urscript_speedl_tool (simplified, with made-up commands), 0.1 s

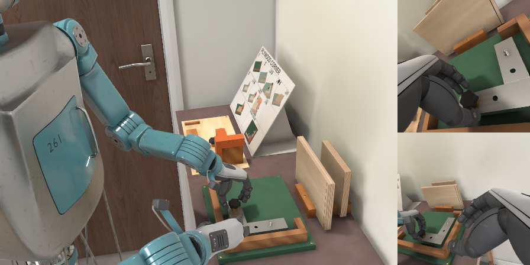R -6 608 673, -10 57 81, 99 0 12, 34, tips 15 22 125, 21 71 125, 4 71 125. L 41 757 932, 0 100 0, -84 0 -54, 42, tips 14 -18 125, 21 -75 125, 4 -75 126. Base. Camera 816, -4 50 87, 100 8 0

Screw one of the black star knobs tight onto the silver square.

right: speedl(in_tool([0.000, 0.000, 0.000, 0.00, 0.00, 0.00]), a=5)
right: rq_move(166)
right: set_thumb([0.000, 0.000, 0.000])
right: set_index([0.000, 0.000, 0.000])
right: set_middle([0.000, 0.000, 0.000])
left: speedl(in_tool([0.003, -0.006, 0.000, 0.00, 0.00, 0.04]), a=5)
left: rq_move(175)
left: set_thumb([0.000, 0.000, 0.000])
left: set_index([0.000, 0.000, 0.000])
left: set_middle([0.000, 0.000, 0.000])
set_base([0.000, 0.000, 0.00])
